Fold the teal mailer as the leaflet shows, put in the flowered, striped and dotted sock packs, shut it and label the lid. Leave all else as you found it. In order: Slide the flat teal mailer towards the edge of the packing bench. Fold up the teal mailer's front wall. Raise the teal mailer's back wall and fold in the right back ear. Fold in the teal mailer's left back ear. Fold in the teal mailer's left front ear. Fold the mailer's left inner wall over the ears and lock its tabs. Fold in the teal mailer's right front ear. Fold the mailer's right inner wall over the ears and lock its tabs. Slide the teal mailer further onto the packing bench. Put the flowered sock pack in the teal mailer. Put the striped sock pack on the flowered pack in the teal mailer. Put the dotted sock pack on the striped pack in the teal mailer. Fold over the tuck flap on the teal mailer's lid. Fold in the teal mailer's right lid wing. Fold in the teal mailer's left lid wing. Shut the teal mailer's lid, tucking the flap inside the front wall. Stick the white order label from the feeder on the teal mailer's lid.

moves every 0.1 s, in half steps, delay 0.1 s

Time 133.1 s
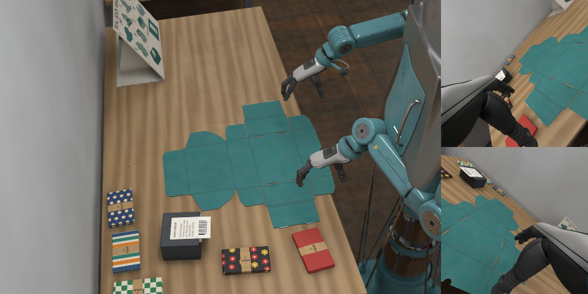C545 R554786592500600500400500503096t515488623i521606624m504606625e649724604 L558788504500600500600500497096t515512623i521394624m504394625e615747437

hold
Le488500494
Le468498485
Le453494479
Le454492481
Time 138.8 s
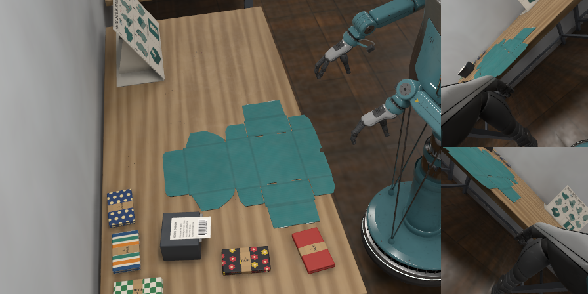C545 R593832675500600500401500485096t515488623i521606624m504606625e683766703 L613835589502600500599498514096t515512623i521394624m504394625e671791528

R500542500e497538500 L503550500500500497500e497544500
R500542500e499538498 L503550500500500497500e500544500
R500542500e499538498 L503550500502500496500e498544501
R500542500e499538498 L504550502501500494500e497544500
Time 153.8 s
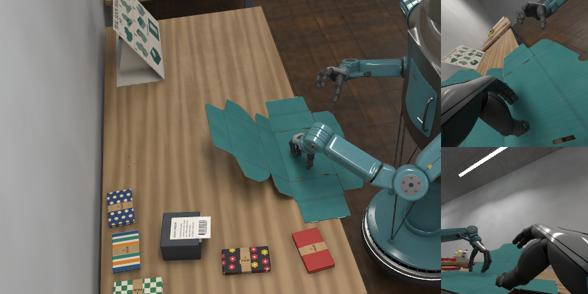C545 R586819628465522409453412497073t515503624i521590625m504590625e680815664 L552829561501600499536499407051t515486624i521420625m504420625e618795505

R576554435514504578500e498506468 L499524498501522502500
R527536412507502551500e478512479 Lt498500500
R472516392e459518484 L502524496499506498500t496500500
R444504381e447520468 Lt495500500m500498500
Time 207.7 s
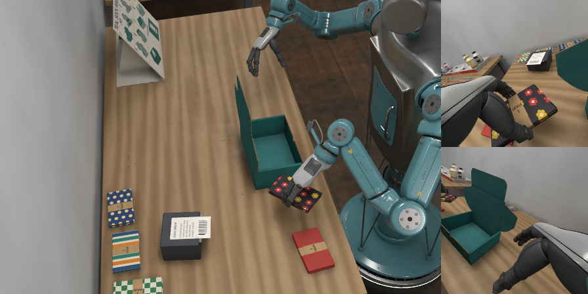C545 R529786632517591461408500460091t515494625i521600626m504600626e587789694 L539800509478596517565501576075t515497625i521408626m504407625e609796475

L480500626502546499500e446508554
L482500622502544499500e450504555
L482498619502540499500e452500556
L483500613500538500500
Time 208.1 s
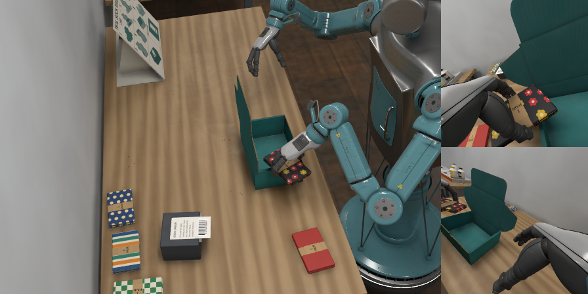C545 R529786632517591461408500460091t515494625i521600626m504600626e587789695 L536800535486596523586500552075t515497625i521408626m504407625e598797486

L483500608501538502500
L484500599503536500500
L485498594503532500500
L487500587500530500500
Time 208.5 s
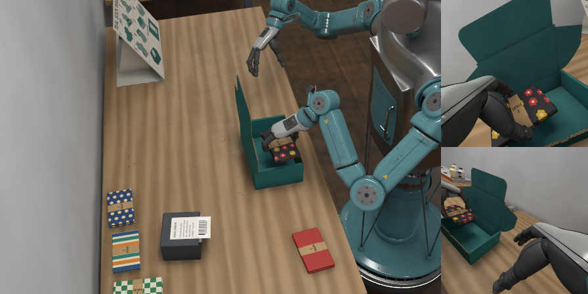C545 R529786632517591461408500460091t515494625i521600626m504600626e587789694 L532800559493596527597500525075t515497625i521408626m504407625e587797500

L491500566500522500500
L495500532501512502500
hold
hold
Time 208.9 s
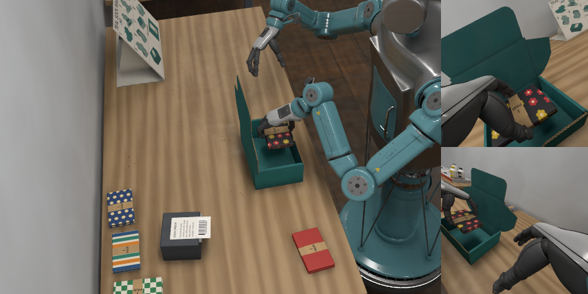C545 R529786632517591461408500460091t515494625i521600626m504600626e587789694 L531800568496596527599500514075t515497625i521408626m504407625e585796505

hold
L484528500
L472558500500498500500e515514490
L478580497e524522489
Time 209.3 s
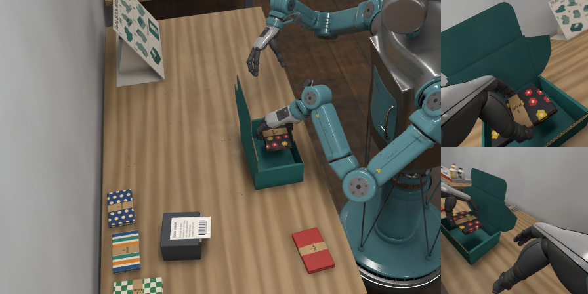C545 R529786632517591461408500460091t515494625i521600626m504600626e587789694 L528806568496596527599500515075t515497625i521408626m504407625e586797504

L492584499500498500500e531526491
L497582500500498500500
L500574500500498500500
L500560500
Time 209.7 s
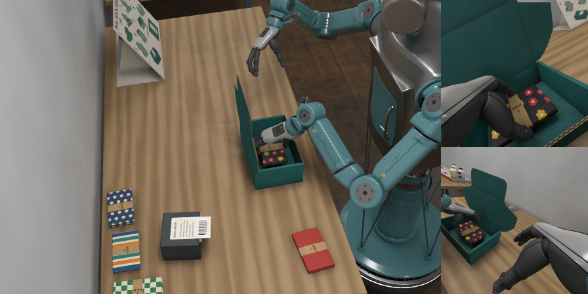C545 R529786632517591461408500460091t515494625i521600626m504600626e587789694 L527823568496596527599500516075t515497625i521408626m504407625e593803502

L500544500500498500500
L500524500
hold
hold
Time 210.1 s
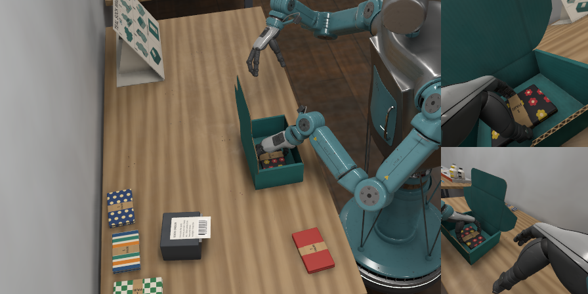C545 R529786632517591461408500460091t515494625i521600626m504600626e587789694 L527829568495596527599500517075t515498624i521407625m504407625e595805503

Lt500487500i500508500m500505500
Lt500496500i500503500m500502500
Lt500501500i500499500m500499500
Lt500501500i500498500
Lt500501500i500498500m500497500
L499500498t500502500i500498500m500497500
Lt500506500i500495500m500493500
Li500496500m500493500
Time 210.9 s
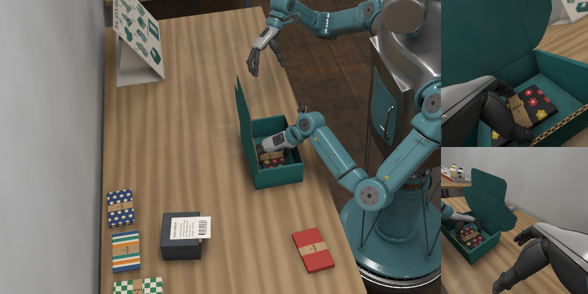C545 R529786632517591461408500460091t515494625i521600626m504600626e587789694 L527829568495596527599500517084t515502624i521403625m504403625e595805502

Lm500494500
hold
Lm500501500
L500496500
L501488502
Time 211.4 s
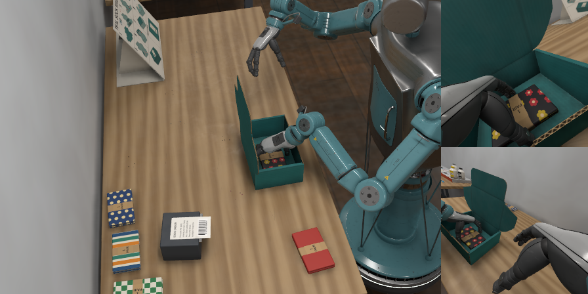C545 R529786632517591461408500460091t515494625i521600626m504600626e587789694 L527829568495596527599500517091t515506624i521401625m504398625e595805502

L504452502m500502500
L507414502m500501500e468474502
L508394501e458466505
L512398496e461466506
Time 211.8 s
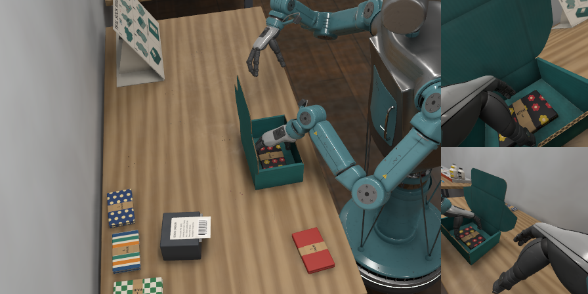C545 R529786632517591461408500460091t515494625i521600626m504600626e587789694 L528816568495596527599500517090t515506624i521401625m504400625e590800503

L522430457500498500500e489480476
L531464414500494500500e524494437
L533486387500492500500e547500414
L531492381500492500500
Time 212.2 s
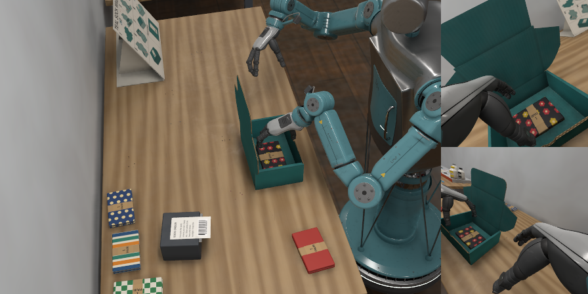C545 R529786632517591461408500460091t515494625i521600626m504600626e587789694 L533804556494596527598501520090t515506624i521401625m504400625e593798493

L529494380499492498500
L530492377499492498500
L530492374500492500500
L530492374500492500500
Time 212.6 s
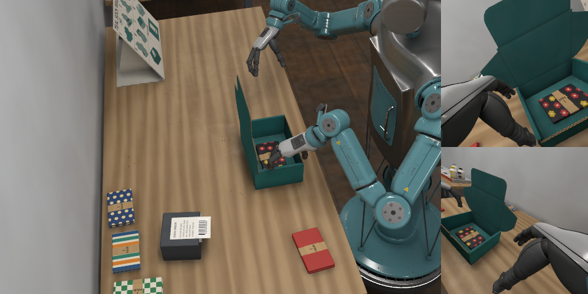C545 R529786632517591461408500460091t515494625i521600626m504600626e587789694 L539802531492596527597501525090t515506624i521401625m504400625e608795474

L530492374499490498500
L528492375499490498500
L530492377500492500500
L530492377500492500500
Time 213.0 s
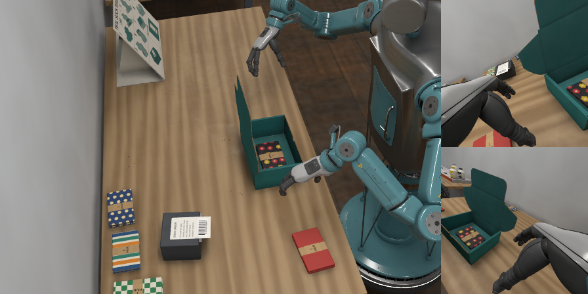C545 R529786632517591461408500460091t515494625i521600626m504600626e587789694 L545800505491596526595500532090t515506624i521401625m504400625e629785459

L528492378500492500500
L527492379500492500500
L526494382500490500500
L527494384499490498500
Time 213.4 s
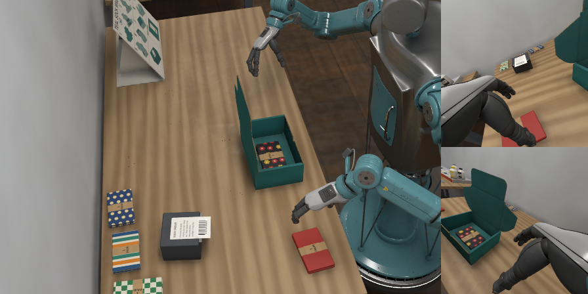C545 R529786632517591461408500460091t515494625i521600626m504600626e587789695 L551799479490596526593500537090t515506624i521401625m504400625e647777455

L527494386497492500500
L525494390497492500500
L523494394499492498500
L523494400500492500500
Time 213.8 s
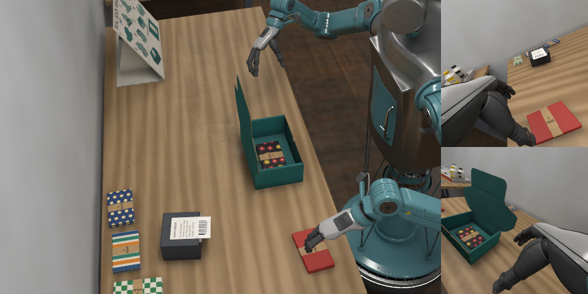C545 R529786632517591461408500460091t515494625i521600626m504600626e587789694 L557798456488596525591500542090t515506624i521401625m504400625e652779456

L521494407500494500500
L520496413499494498500
L518494419497494500500
L517496428498494501500
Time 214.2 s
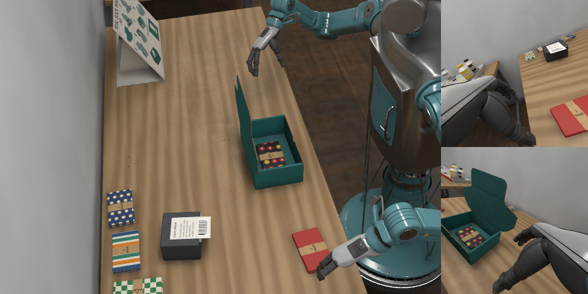C545 R529786632517591461408500460091t515494625i521600626m504600626e587789694 L561796437487596525589500546090t515506624i521401625m504400625e652778456

L511498456
L503498485
hold
hold
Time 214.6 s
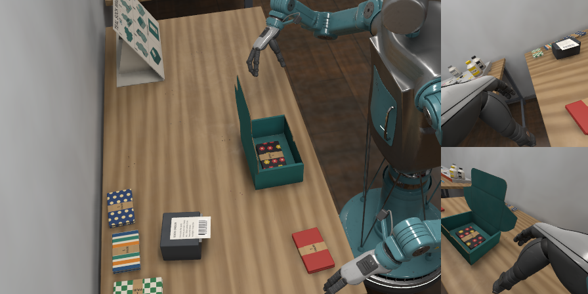C545 R529786632517591461408500460091t515494625i521600626m504600626e587789694 L563796429486596524588500548090t515506624i521401625m504400625e652777456

hold
B499501498
B499504492
B499509483
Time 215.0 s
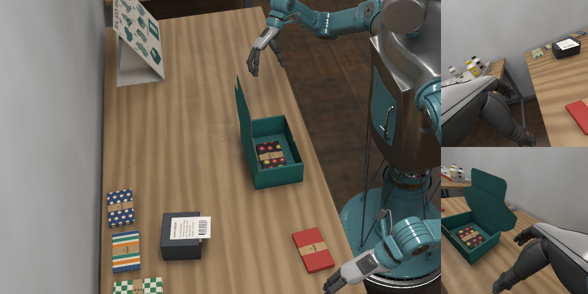C545 R529786632517591461408500461091t515494625i521600626m504600626e588789694 L562796429487596524588501547090t515506624i521401625m504400625e651777455

B498514473
B498518464
L502500499 B498522456
B497526448
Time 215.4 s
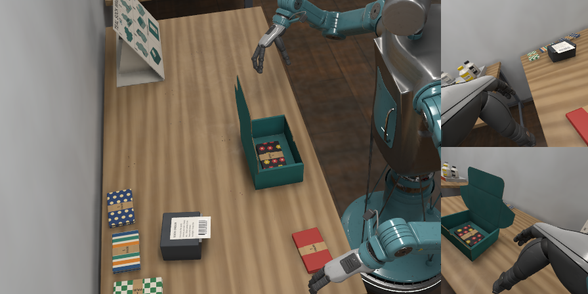C545 R536786637513591460405500469091t515494625i521600626m504600626e602789693 L550796432489596525592501539090t515506624i521401625m504400625e639777448

B497530442
B497533436
B497536431
B497538426
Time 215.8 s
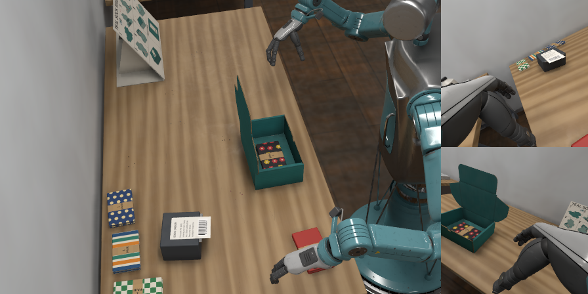C545 R550786644505591458401500487091t515494625i521600626m504600626e626789687 L526796440494596527598500521090t515506624i521401625m504400625e615777439

B497539423
B497540421
B497541420
B497541420
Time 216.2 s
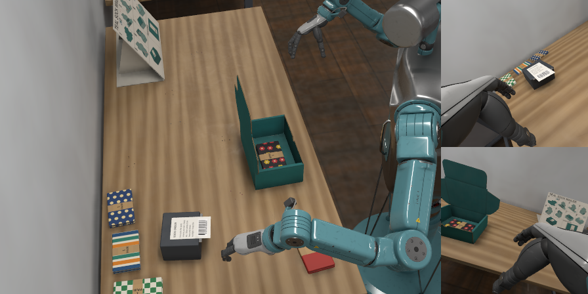C545 R569786649495591458401500511091t515494625i521600626m504600626e654789672 L498796456500596527600500498090t515506624i521401625m504400625e584777435

B497540421
B497539423
B497537426
B497535431
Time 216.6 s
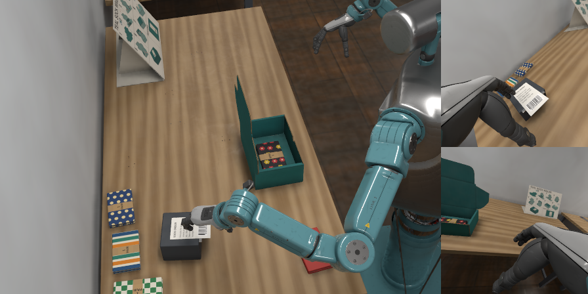C545 R590786650485591460406500535091t515494625i521600626m504600626e678789652 L474796479507596527597500474090t515506624i521401625m504400625e554777438

B497532436
B497529442
B497526449
B497522457
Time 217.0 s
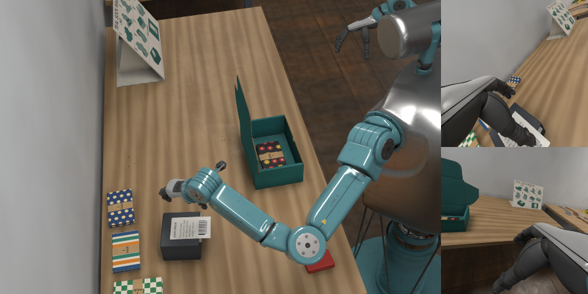C545 R606786647478591464415500552091t515494625i521600626m504600626e692789634 L460796501512596525590500456090t515506624i521401625m504400625e531777445

B498518465
B498514474
B499509483
B499504492
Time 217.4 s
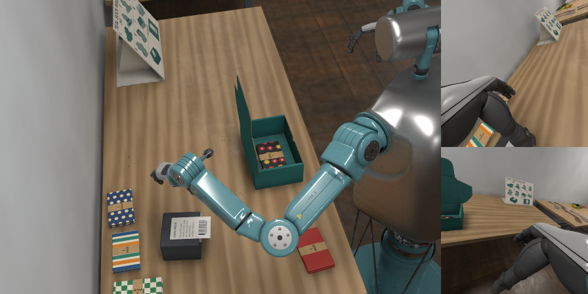C545 R613786644475591466420500560091t515494625i521600626m504600626e697789624 L454796513514596524585500447090t515506624i521401625m504400625e521777450

hold
hold
hold
hold
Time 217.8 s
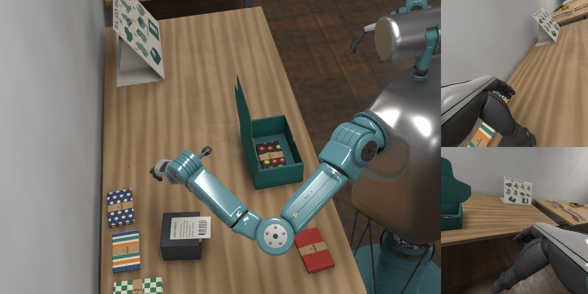C545 R614786643474591466420500561091t515494625i521600626m504600626e697789624 L454796514514596524585501447090t515506624i521401625m504400625e521777450

L464500470493484501500
L429502439487466503500
L409510424482458504500
L408522423482458504500
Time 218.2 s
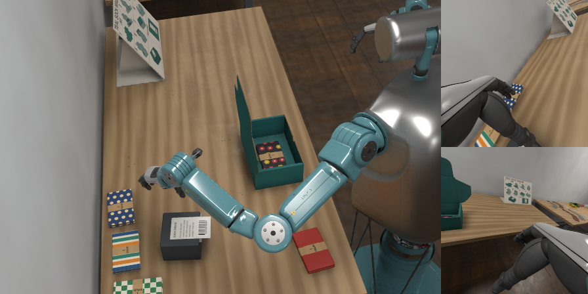C545 R614786643474591466420500561091t515494625i521600626m504600626e697789624 L442797504509598519593498464090t515506624i521401625m504400625e518773450

L414540428482456504500
L421558433482456504500
L428570442484458505500
L435572447484462505500
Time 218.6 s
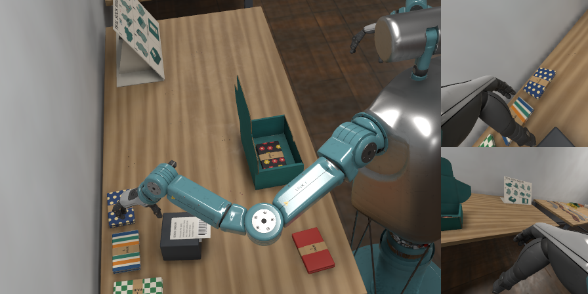C545 R614786643474591466421500561091t515494625i521600626m504600626e697789623 L426808490504600509600497493090t515506624i521401625m504400625e514766453

L443566451484466505500
L452554459487470506500
L470536478492482503500
hold
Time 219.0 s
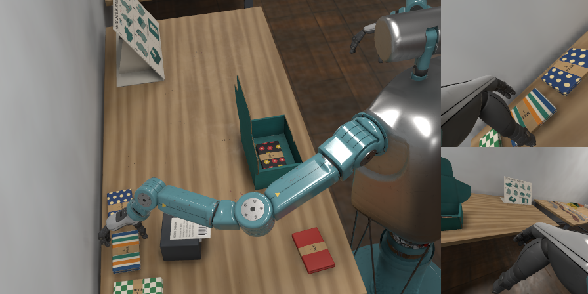C545 R614786643475591466421500561091t515494625i521600626m504600626e697789624 L416819482500600501599500513090t515506624i521401625m504400625e509768461

hold
hold
hold
L497526500
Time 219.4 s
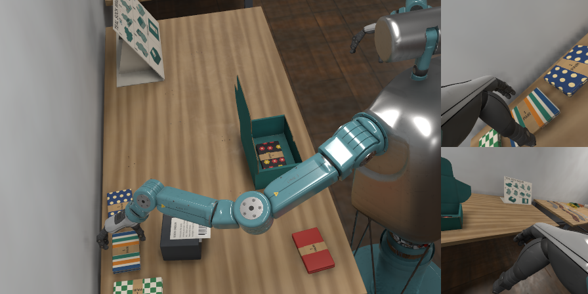C545 R614786643474591466421500561091t515494625i521600626m504600626e697789624 L416819482500600500599500514090t515506624i521401625m504400625e509768462

L496550498
L496556498
L497540500
L500526500
